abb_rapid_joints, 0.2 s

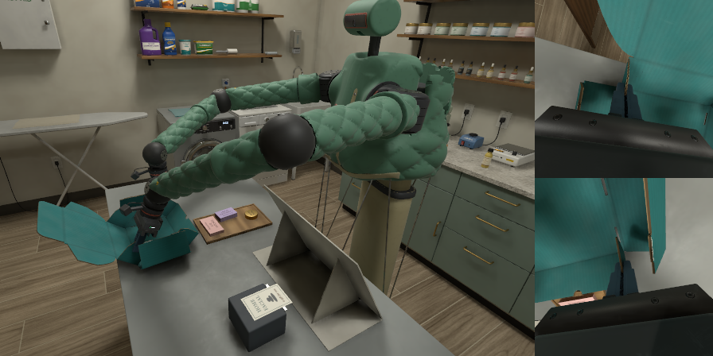R joints 80 28 -96 82 83 -79 39, 872 -86 79, -3 -1 -100, 27 -96 0, 2. L joints 95 30 -123 86 64 -54 87, 953 188 75, 45 13 -88, 28 -96 0, 2. Torso joints 805. Base. Camera 782 1048 715, -26 -86 -44, -96 28 3
T_ROB_R: MoveAbsJ [79.6,28.0,-95.6,81.8,83.0,-79.3,39.3], vmax, fine, tool0;
T_ROB_R: g_MoveTo 2.2;
T_ROB_L: MoveAbsJ [94.6,29.9,-122.7,85.7,63.7,-53.8,87.4], vmax, fine, tool0;
T_ROB_L: g_MoveTo 2.1;
Set_torso [804.8];
Set_base [0.0,0.0,0.0];

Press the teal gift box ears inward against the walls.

T_ROB_R: MoveAbsJ [79.2,24.3,-95.4,74.5,87.2,-84.0,35.6], vmax, fine, tool0;
T_ROB_R: g_MoveTo 0.4;
T_ROB_L: MoveAbsJ [94.6,30.4,-122.8,88.1,62.2,-54.2,88.7], vmax, fine, tool0;
T_ROB_L: g_MoveTo 0.4;
